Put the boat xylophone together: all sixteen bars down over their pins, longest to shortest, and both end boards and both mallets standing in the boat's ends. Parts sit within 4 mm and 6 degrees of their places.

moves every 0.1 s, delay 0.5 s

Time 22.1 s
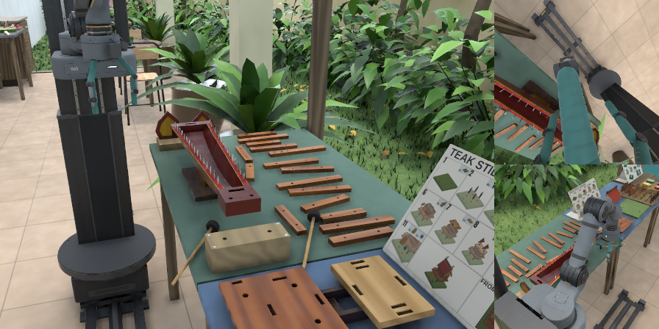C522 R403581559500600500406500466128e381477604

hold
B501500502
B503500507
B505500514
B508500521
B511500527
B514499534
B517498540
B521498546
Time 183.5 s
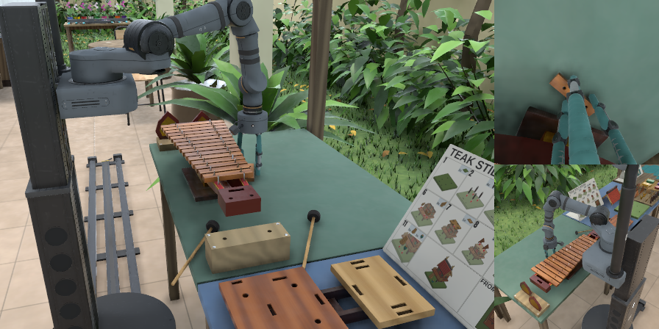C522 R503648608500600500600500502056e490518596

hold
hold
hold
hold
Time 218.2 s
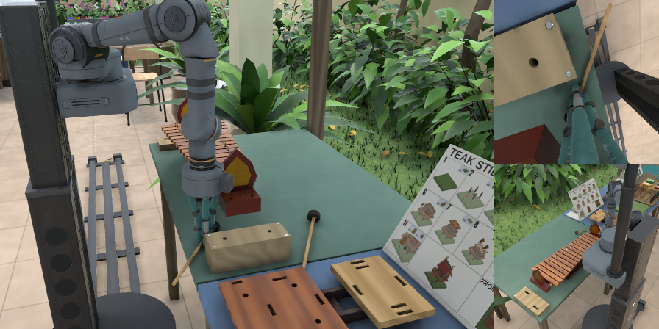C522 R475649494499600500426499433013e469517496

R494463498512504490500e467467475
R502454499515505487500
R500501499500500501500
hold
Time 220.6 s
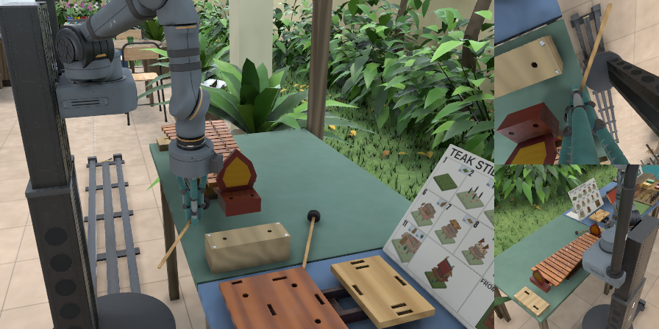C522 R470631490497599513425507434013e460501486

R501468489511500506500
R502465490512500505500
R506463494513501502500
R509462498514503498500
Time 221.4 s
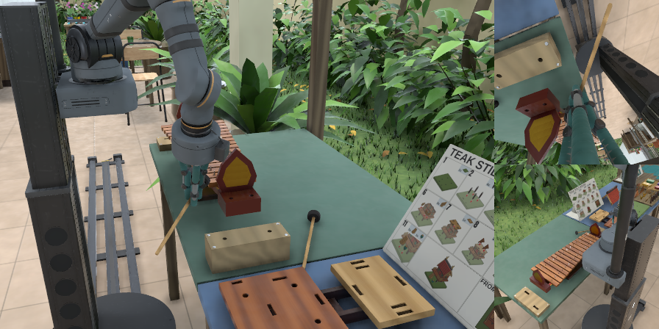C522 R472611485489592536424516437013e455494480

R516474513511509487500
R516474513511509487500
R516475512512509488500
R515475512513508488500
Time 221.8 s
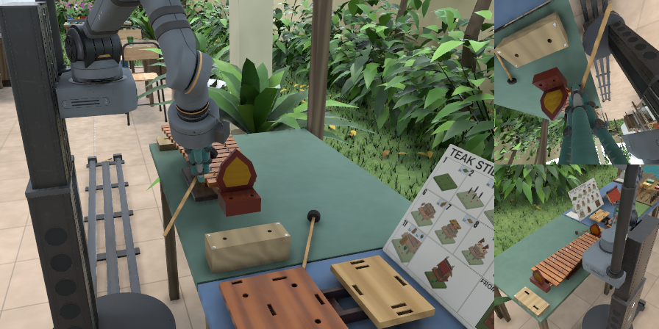C522 R477597487503584554422536449013e448491477

R515477512513508488500
R515479511514507488500
R516482511514507489500
R517486509514507489500
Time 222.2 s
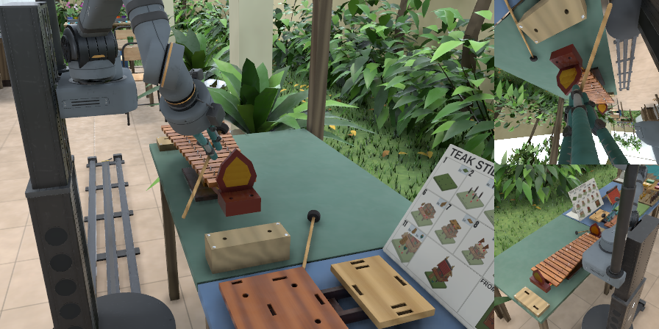C522 R485584493528570566425559470013e441488475

R517490509514507489500
R516494509514506488500
R516498508514506488500
R517502507514506489500
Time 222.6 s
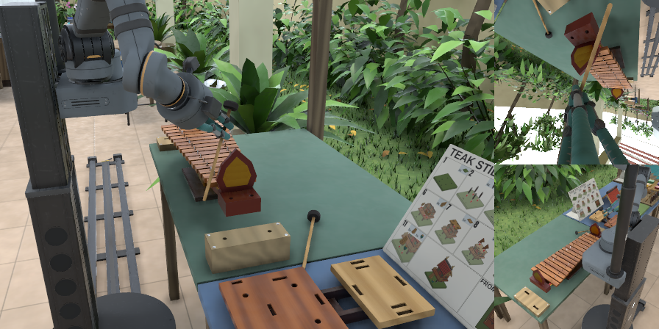C522 R490576498544552573433573488013e438490472

R517507505513505490500
R515510505511504492500
R509513503507503495500
R504513502503502498500
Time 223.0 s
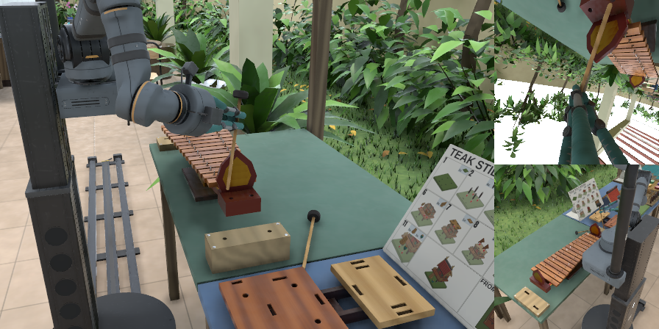C522 R499573502559524577448585514013e440500466

R500508500501501499500
hold
R500500500
hold
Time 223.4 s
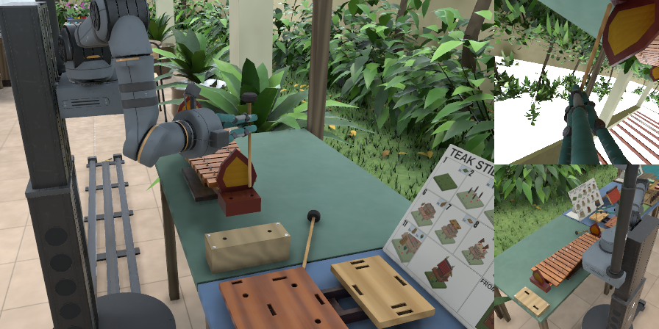C522 R504578504565506576458586529013e445516461

hold
R501503500497500502500
R501505499496500504500
R501506499497500504500
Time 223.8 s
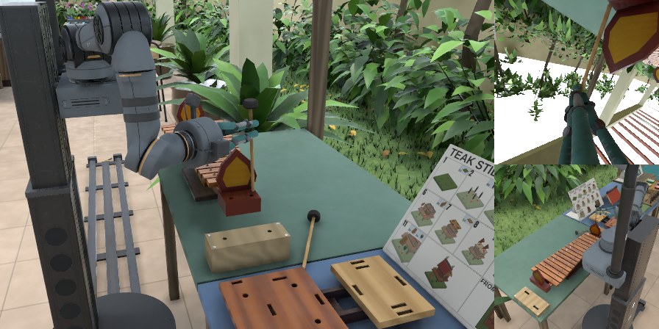C522 R504579504565506575459586529013e446519461

R501506500
R500505500499500500500
R500506500
R500506499
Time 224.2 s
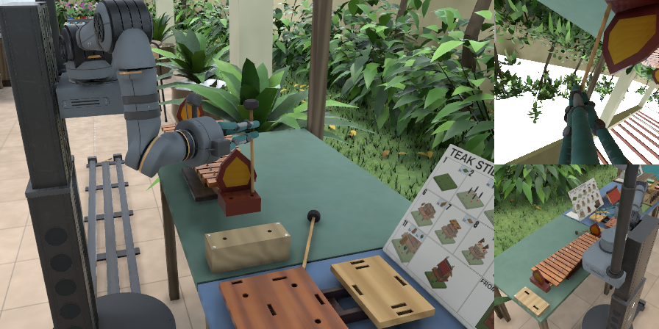C522 R504580504565510575457586526013e446517461

R501506499
R502505499
R502505498
R501505498500500500500
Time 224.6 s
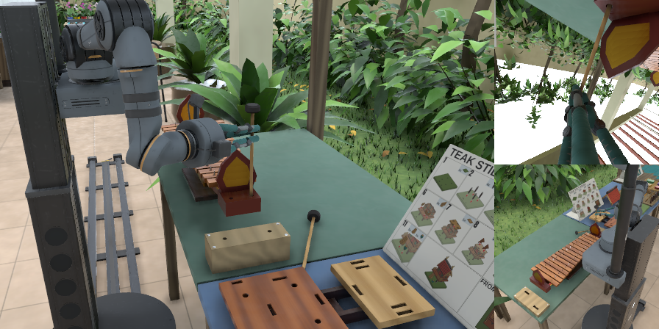C522 R505583503565512575455586525013e446518461

R501506498
R502506498
R501506499499501500500
R501506499
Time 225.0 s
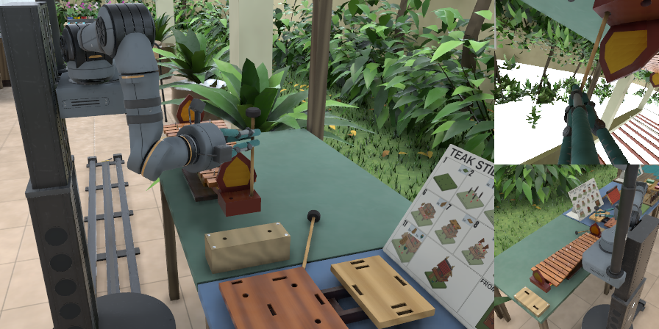C522 R505585503565512575455586525013e447520461

R500506499
R500505499
R500504499
R500502500
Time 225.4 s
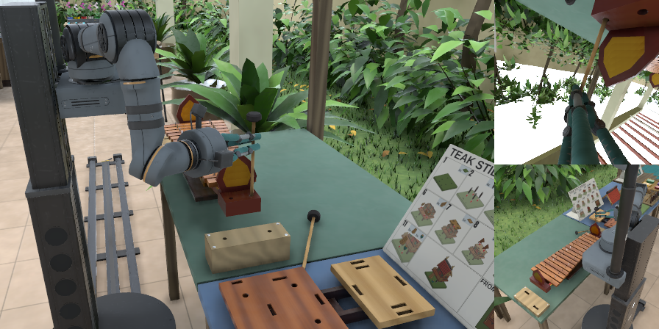C522 R505588503565512575454585526013e447523460

R500500500500500500500
R500501500499500500500
hold
hold
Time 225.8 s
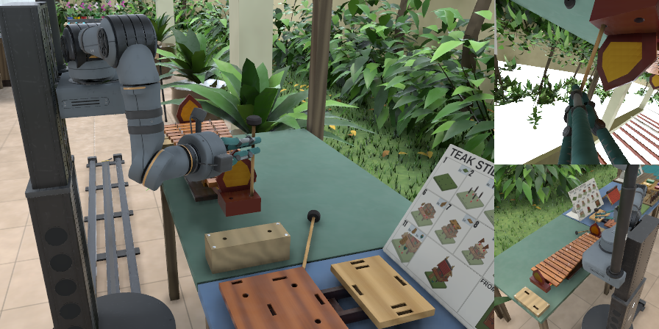C522 R505590503565511575455585526013e447525460

hold
hold
hold
hold
R500500499
R500500499499500500521
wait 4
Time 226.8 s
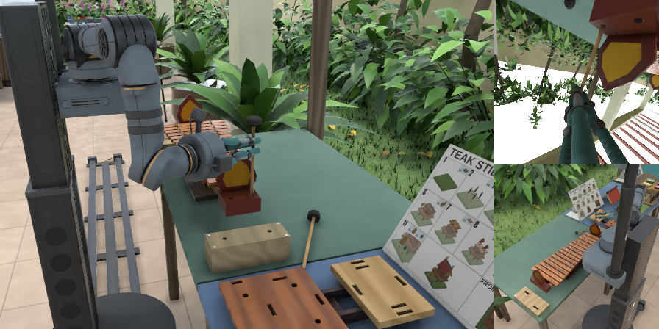C522 R505590503565511575455585526013e447525460

hold
hold
R496500496
R492499489500499500496
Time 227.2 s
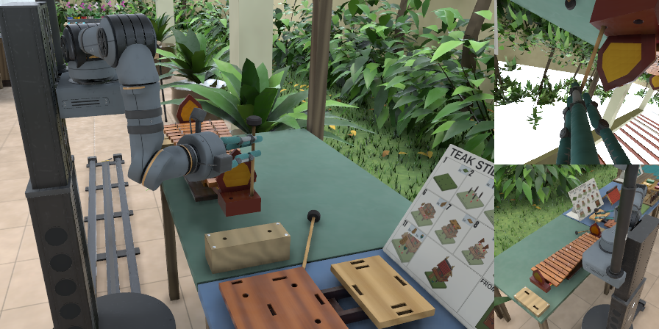C522 R505590503565512575455585526034e447524460

R490497477497500501500
R493497471492500503500
R509500475487499506500
R525503484484498507500
R533506492483497508500
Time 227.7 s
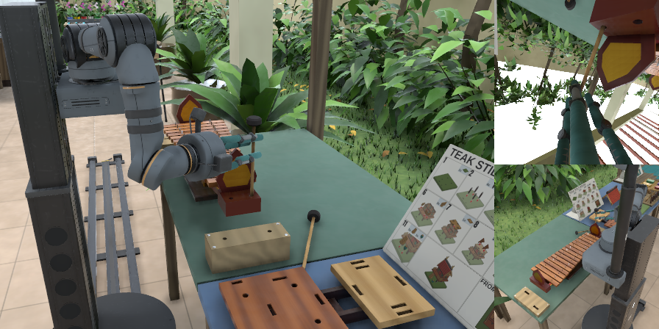C522 R504590501565512575455585526034e445524459

R532509495483497508500
R529511498482498508500
R526514500482498508500
R525517505482497508500
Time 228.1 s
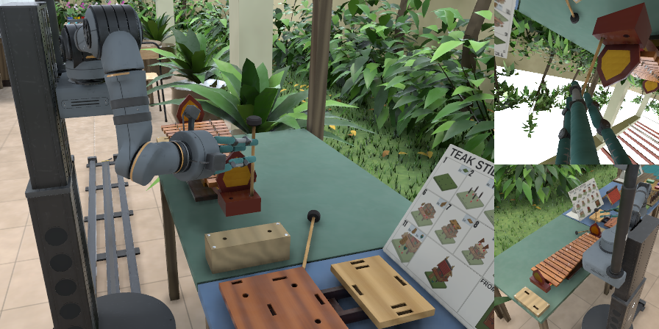C522 R507589490562529573449585510030e445516460

R524520507483497508500
R521522510483497508500
R519524512482496508500
R517526515483495509500
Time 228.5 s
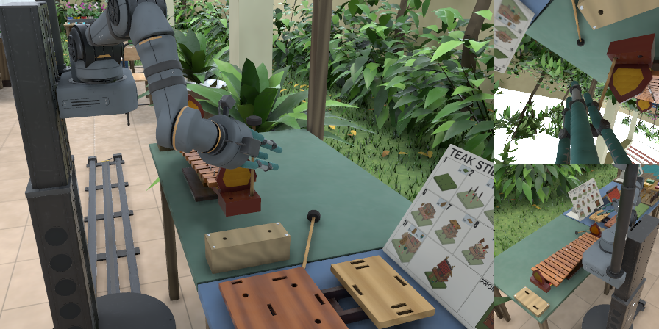C522 R518593489555551566440579489030e456508469

R516528517483495509500
R516528517483496509500
R516528517484495510500
R516528517484495510500
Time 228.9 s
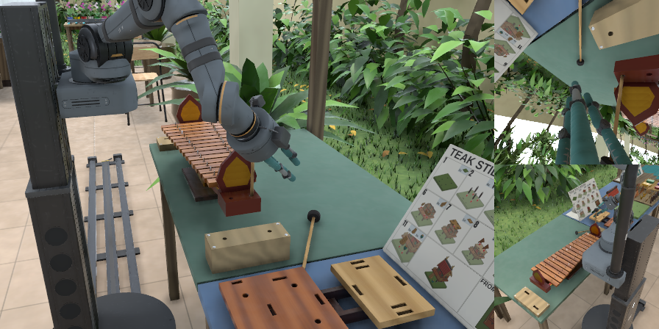C522 R528602493545572553433566467030e467504481

R516529517484494511500
R515528517484494511500
R515527517485494511500
R514526515486495510500
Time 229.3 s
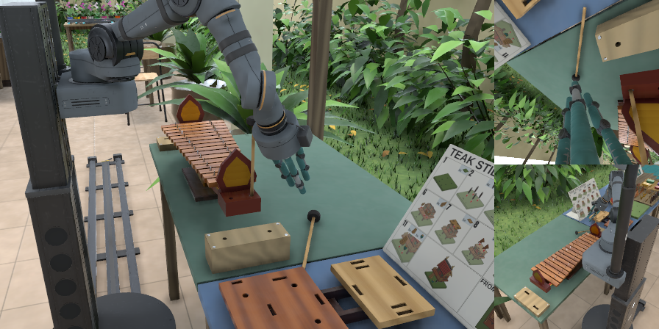C522 R535614500531588536429546447030e481505495

R512523513487495509500
R508517509490496507500
R505510505494498505500
R501505501
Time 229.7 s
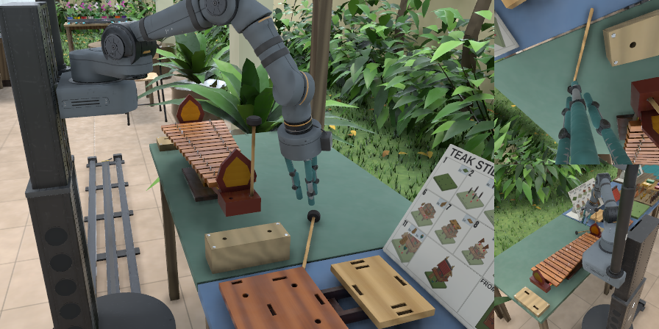C522 R542626508514598517429522433030e495513512

hold
hold
hold
R500506501
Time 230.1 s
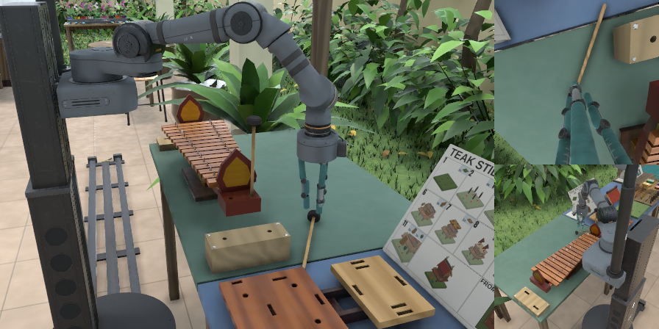C522 R546635513502600501433502426030e502523523

R499514500
R499522500499500501500
R499525500
R500522501
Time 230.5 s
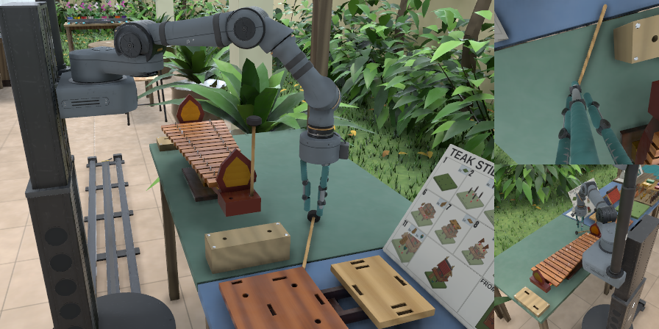C522 R546636514501600500433500426030e502524524

R500516500
R500508499
R500502499
hold
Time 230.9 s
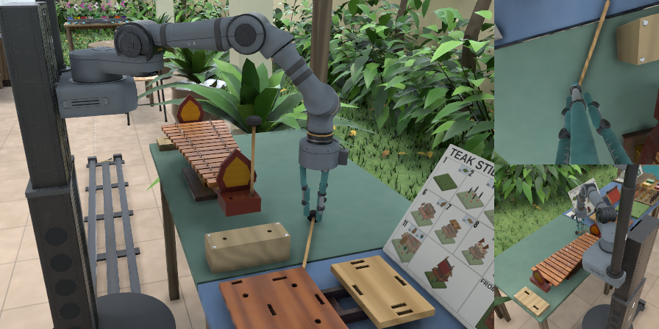C522 R546643514499600499433499426030e503531524

R500500500500500500477
hold
hold
hold
